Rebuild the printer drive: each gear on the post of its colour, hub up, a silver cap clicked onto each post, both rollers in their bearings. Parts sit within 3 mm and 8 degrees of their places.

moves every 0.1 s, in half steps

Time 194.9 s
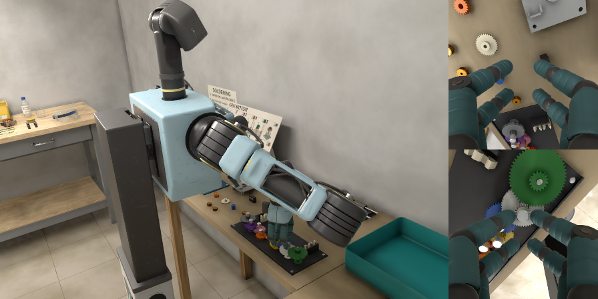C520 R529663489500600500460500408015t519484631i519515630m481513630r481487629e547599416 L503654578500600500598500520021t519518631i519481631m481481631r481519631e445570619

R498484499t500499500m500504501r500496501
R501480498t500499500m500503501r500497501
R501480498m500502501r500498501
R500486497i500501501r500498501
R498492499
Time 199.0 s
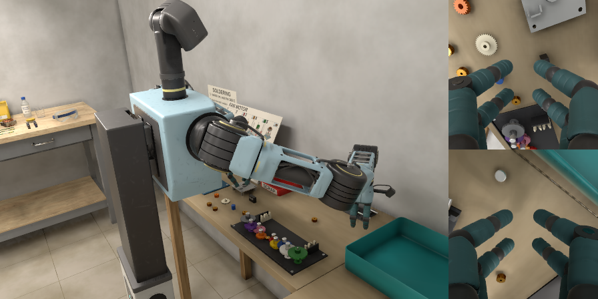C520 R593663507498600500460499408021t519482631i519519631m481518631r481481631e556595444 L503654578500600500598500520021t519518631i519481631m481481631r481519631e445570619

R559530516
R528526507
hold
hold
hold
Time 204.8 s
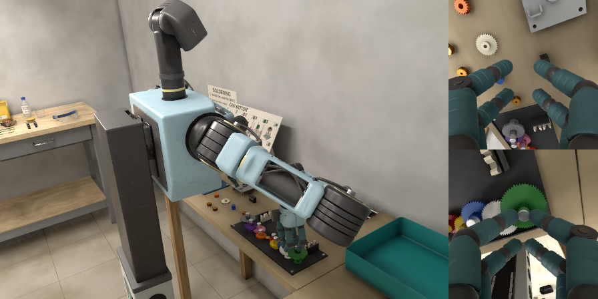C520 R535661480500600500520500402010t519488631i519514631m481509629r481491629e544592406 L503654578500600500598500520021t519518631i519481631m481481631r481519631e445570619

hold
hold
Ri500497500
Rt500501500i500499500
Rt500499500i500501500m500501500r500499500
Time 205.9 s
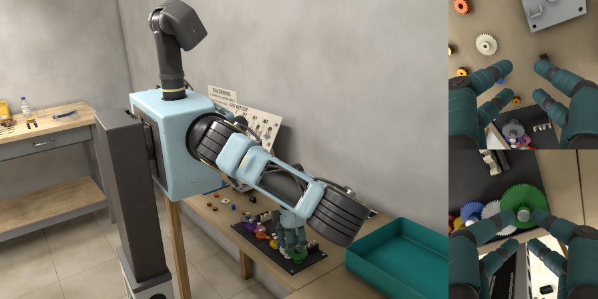C520 R535661480500600500520500402016t519484631i519516631m481513630r481487630e544592406 L503654578500600500598500520021t519518631i519481631m481481631r481519631e445570619

R498480499i500501500m500503501r500497501
R500480497m500502501
R501486498
R500492500
Rr500499500
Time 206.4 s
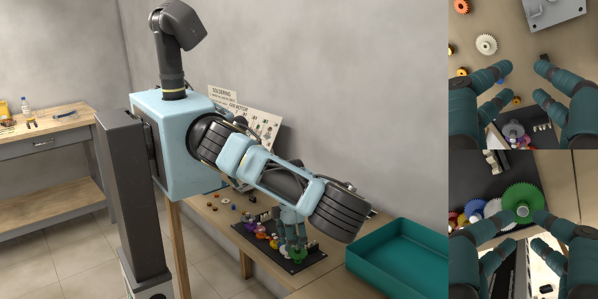C520 R535658480500600500520500402017t519484631i519517631m481516631r481484631e545590405 L503654578500600500598500520021t519518631i519481631m481481631r481519631e445570619

R498498499t500504500i500496500m500496500r500505500
hold
Rt500504500m500496500
Rt500504500i500496500m500496500r500505500
Rt500504500i500496500m500496500r500505500
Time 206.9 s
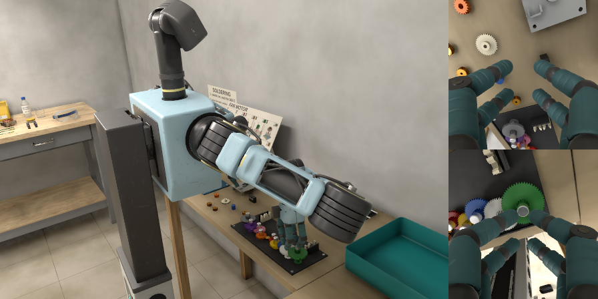C520 R535658480500600500520500402010t519488631i519513631m481512631r481488631e545590405 L503654578500600500598500520021t519518631i519481631m481481631r481519631e445570619

Rt500504500i500496500m500496500r500505500
Rt500504500i500496500m500496500r500505500
Rt500504500i500496500m500496500r500504500
R498500499t500504500i500496500m500496500
R498508499i500496500m500496500
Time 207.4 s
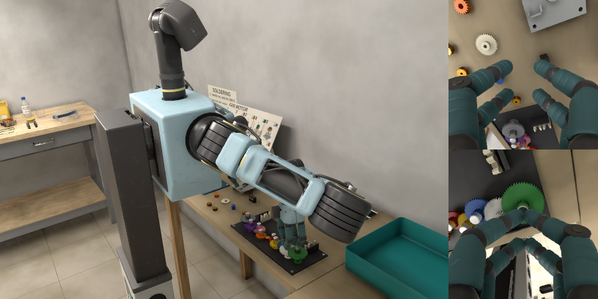C520 R535658480500600500520500402000t519494631i519508631m481508631r481494631e545590405 L503654578500600500598500520021t519518631i519481631m481481631r481519631e445570619

R498518499t500503498i500495498m500494497r500507497
R497526500t500507497i500490496m500489495r500512495
R498528499t500508497i500487494m500487494r500515493
R498528496t500518490i500471482m500471481r500529480
Rt500527481i500460467m500460466r500540465
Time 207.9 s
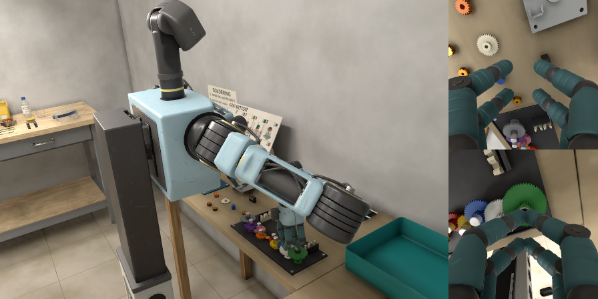C520 R535659480502600500520500402000t519496630i519508631m481506631r481496631e545591406 L502654578501600500598500520021t519518631i519481631m481481631r481519631e445570619

R501526496t500527481i500458465m500459464r500541463
R500524497
hold
hold
R500504497t500522485i500463470m500463469r500537468
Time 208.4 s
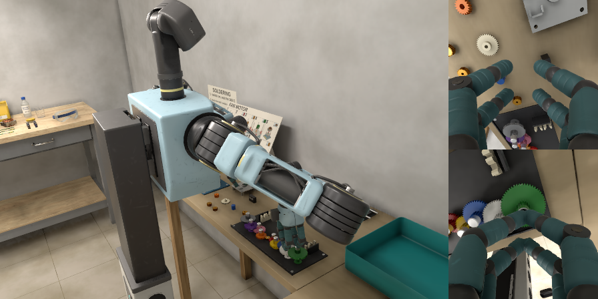C520 R535660480503600500520499402000t519498628i519507630m481505631r481496631e545591406 L502654578500600500598500520021t519518631i519481631m481481631r481519631e445570619

R501486498t500508495i500479487m500480486r500520486
R504470501501508506500t500490502i500502499m500504498r500495498
R508456503502518504500t500484502i500512501m500513500r500486500
R511460509502530501500t500486502m500512501r500486501
R517474511500540500500
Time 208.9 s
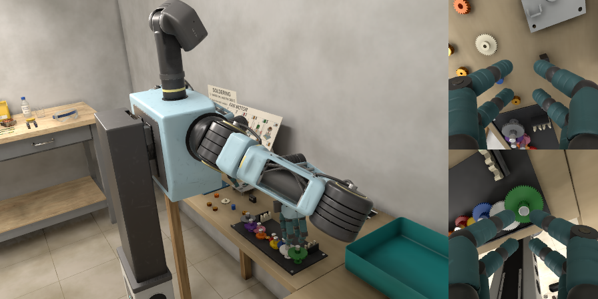C520 R536654481500600500512500401014t519484630i519514630m481514630r481486630e545589405 L503654578500600500598500520021t519518631i519481631m481481631r481519631e445571619

R522486515501546498500
R526490515501548498500
R526492515501548498500
R523492516501546498500
R517494511501538498500
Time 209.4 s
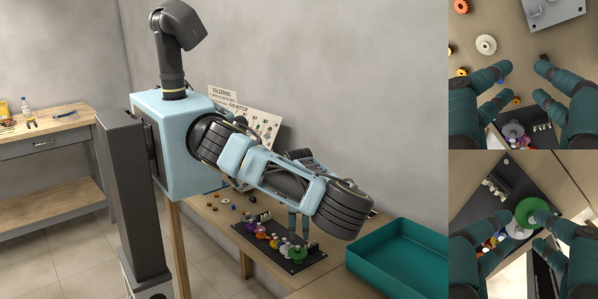C520 R542652484501600501475501403021t519481631i519519631m481518631r481481631e547590408 L503654578500600500598500520021t519518631i519481631m481481631r481519631e445570619

R514496508501528498500
R506498505501516498500
hold
hold
hold
B500500501
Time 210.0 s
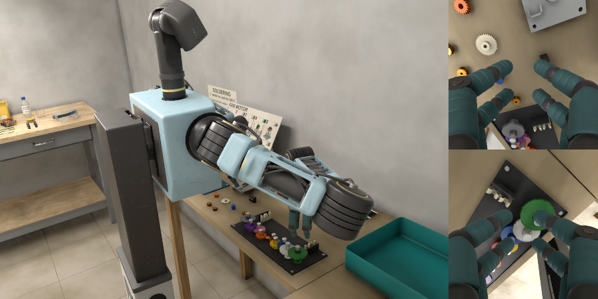C520 R543652485502600501466502406021t519481631i519519631m481518631r481481631e547591408 L503654578500600500598500520021t519518631i519481631m481481631r481519631e445570619

B500500510
B500501527
B500501545
B500502557
B500502561
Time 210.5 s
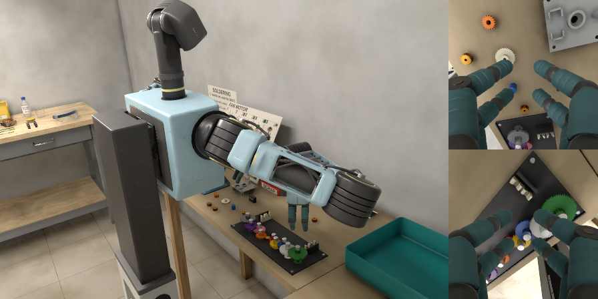C520 R543652496502600501478502403021t519481631i519519631m481518631r481481631e556590421 L492654583500600500595500532021t519518631i519481631m481481631r481519631e429570617

B500502558
B500501548
B500501533
B500500515
hold
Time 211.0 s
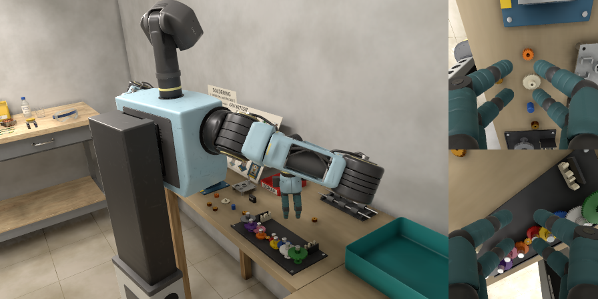C520 R540651511502600501492502400021t519481631i519519631m481518631r481481631e565591438 L477654589500600500589500546021t519518631i519481631m481481631r481519631e410570613

hold
hold
hold
hold
R509500508500506500500t500497500i500503500m500504500r500497500
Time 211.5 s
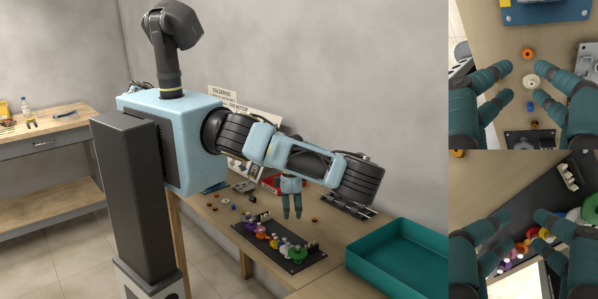C520 R541652511502600502492502400021t519481631i519519631m481518631r481481631e565591438 L477654589500600500589500546021t519518631i519481631m481481631r481519631e410570613

R521504519500512500500
R540506538502522499500i500503500r500497500
R556510553502532499500
R567512565502538499500
R574512570503542500500
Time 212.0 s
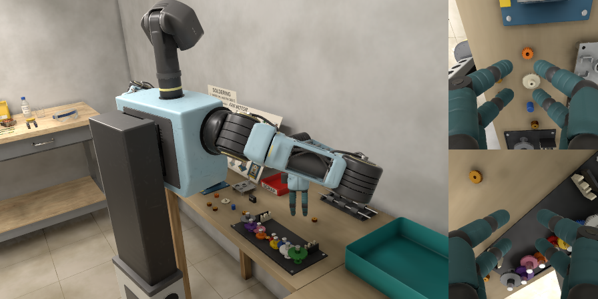C520 R549653519502600501476502403027t519478631i519522631m481522631r481478631e566593444 L477654589500600500589500546021t519518631i519481631m481481631r481519631e410570613

R578512572504544499500
R579512574503546498500
R579514574503546498500
R580514575503546498500
R580514575503546498500
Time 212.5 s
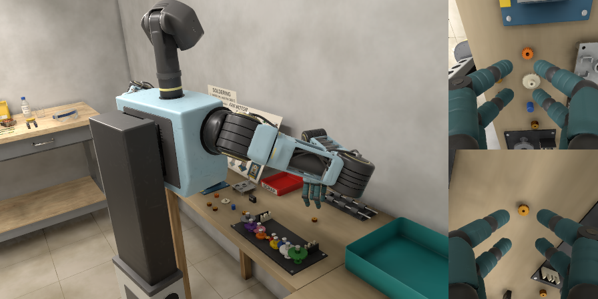C520 R564656533502600502450503414027t519478631i519522631m481522631r481478631e566596457 L477654589500600500589500546021t519518631i519481631m481481631r481519631e410570613

R580514575503546498500
R580512575503546498500
R579512574503544498500
R577512570503542498500
R569516563503540498500
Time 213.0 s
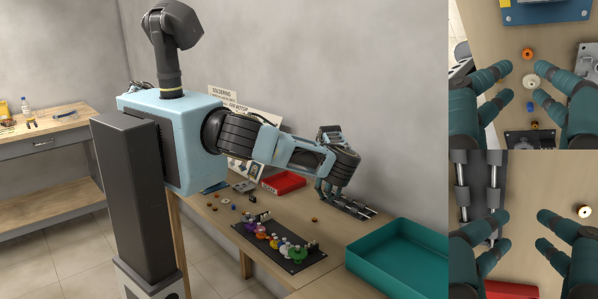C520 R581659548503600502425503434028t519478631i519522631m481522631r481478631e563596474 L477654589500600500589500546021t519518631i519481631m481481631r481519631e410570613

R550522545502530496500
R529528526502518496500
R513522511
hold
R502504499
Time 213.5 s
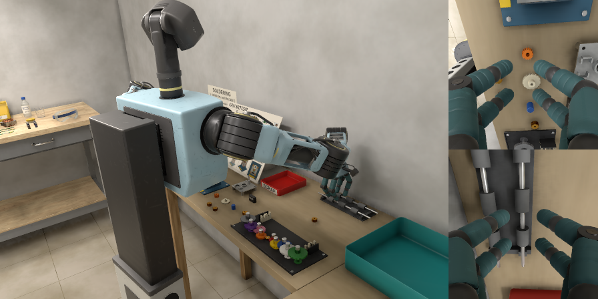C520 R589664556504600502415504448028t519478631i519522631m481522631r481478631e560596484 L477654589500600500589500546021t519518631i519481631m481481631r481519631e410570613

hold
hold
hold
R499508498
R498520501
R498530501
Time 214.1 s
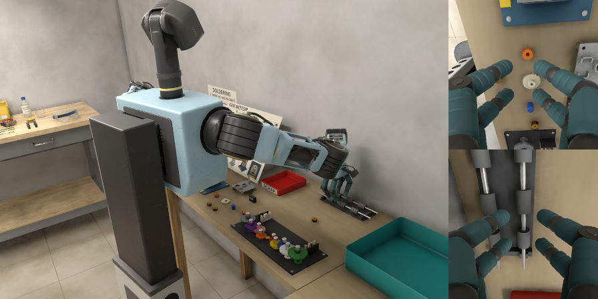C520 R590665557504600503415505448028t519478631i519522631m481522631r481478631e559597485 L477654589500600500589500546021t519518631i519481631m481481631r481519631e410570613

R500532500
R499530498
R500524497
hold
R499506498
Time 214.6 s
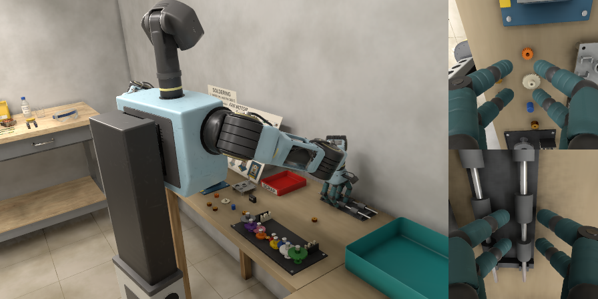C520 R590671557504600503415505448028t519478631i519522631m481522631r481478631e557598487 L477654589500600500589500546021t519518631i519481631m481481631r481519631e410570613

hold
Rt500504500i500495500m500495500r500505500
hold
Rt500504500i500495500r500505500
Rt500504500i500495500m500495500r500505500
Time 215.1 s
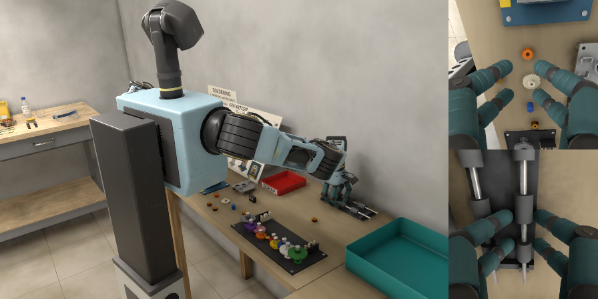C520 R590672557504600503415505448021t519482631i519518631m481518631r481482631e557598487 L477654589500600500589500546021t519518631i519481631m481481631r481519631e410570613

Rt500504500i500495500m500495500r500505500
Rt500501500i500498500m500499500r500502500
Rt500509496i500484493m500485493r500516493
Rt500518491i500471484m500472485r500529484
Rt500520490i500468481m500469482r500532481
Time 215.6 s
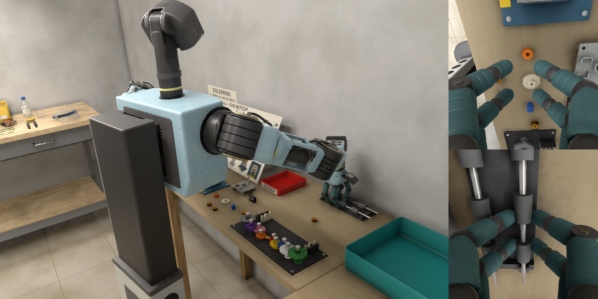C520 R590672557504600503415505448012t519486630i519514631m481514630r481486631e557598487 L477654589500600500589500546021t519518631i519481631m481481631r481519631e410570613

Ri500470482r500530482
Ri500468481m500469482r500531481
Rt500519490i500468480m500468481r500532481
Rr500532480
hold
Rt500520490i500467479m500467480
Rm500467479r500533479
hold
R499496496
hold
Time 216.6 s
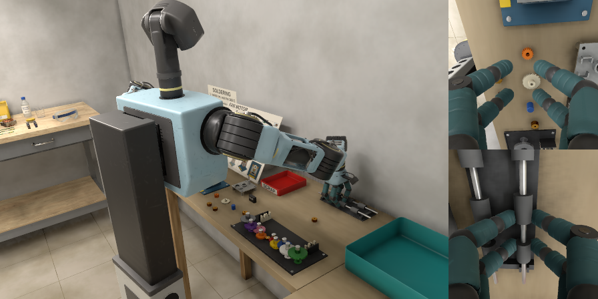C520 R590671557504600503415505448011t519487629i519514630m481514630r481487630e557598487 L477654589500600500589500546021t519518631i519481631m481481631r481519631e410570613

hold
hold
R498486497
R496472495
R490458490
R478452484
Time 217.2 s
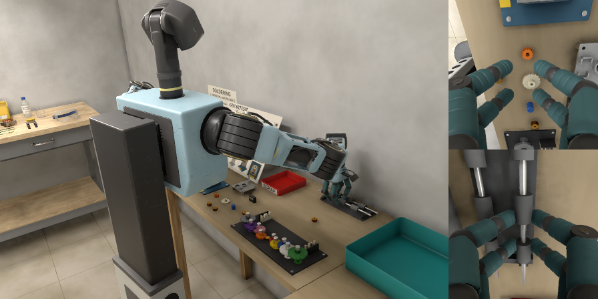C520 R589668557505600503415505448011t519487629i519514630m481514630r481487630e559598485 L477654589500600500589500546021t519518631i519481631m481481631r481519631e410570613

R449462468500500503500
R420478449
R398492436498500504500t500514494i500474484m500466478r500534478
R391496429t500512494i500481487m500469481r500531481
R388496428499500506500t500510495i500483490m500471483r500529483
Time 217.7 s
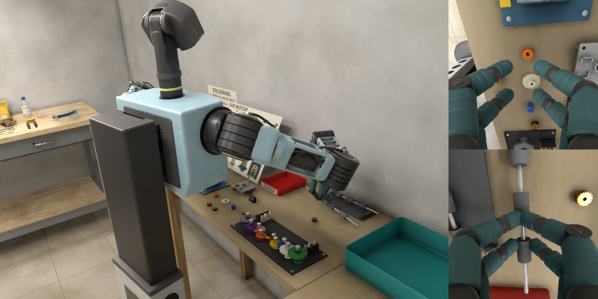C520 R574663547504600503415505448000t519493627i519503626m481514630r481487630e563599470 L477654589500600500589500546021t519518631i519481631m481481631r481519631e410570613

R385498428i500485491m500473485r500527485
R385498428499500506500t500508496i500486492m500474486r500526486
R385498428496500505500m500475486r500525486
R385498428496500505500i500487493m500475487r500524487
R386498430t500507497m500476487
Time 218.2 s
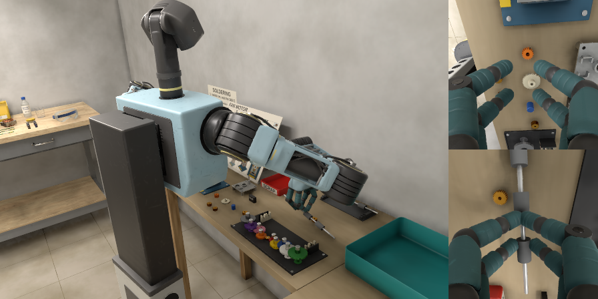C520 R551662533502600502415503448000t519493627i519504626m481514630r481487630e563602457 L477654589500600500589500546021t519518631i519481631m481481631r481519631e410570613

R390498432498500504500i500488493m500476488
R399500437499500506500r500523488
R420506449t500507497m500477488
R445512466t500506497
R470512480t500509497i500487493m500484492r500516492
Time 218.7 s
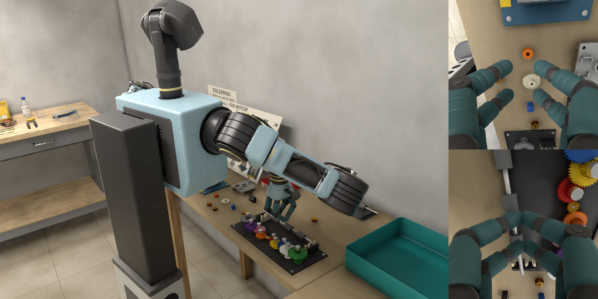C520 R533663522500600502415501448000t519492627i519504626m481506627r481495627e561604450 L477654589500600500589500546021t519518631i519481631m481481631r481519631e410570613

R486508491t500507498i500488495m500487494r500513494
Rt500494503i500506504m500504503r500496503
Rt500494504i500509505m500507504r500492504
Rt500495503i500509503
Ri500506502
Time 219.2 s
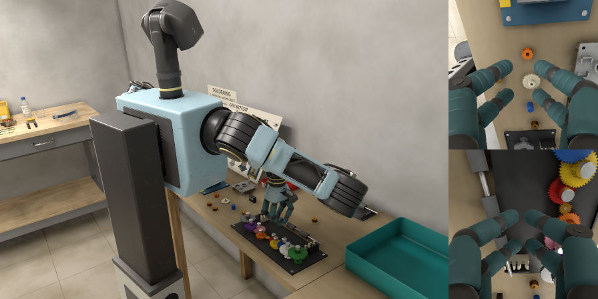C520 R531664521499600501415500448007t519487631i519510631m481511631r481490630e560605449 L477654589500600500589500546021t519518631i519481631m481481631r481519631e410570613

hold
Rm500501500
R500498500t500494500i500507500m500507500r500493500
R506496505504494502500t500491500i500509500m500509500r500490500
R515494511505490504500
R527494520509482506500i500505500m500505500r500495500
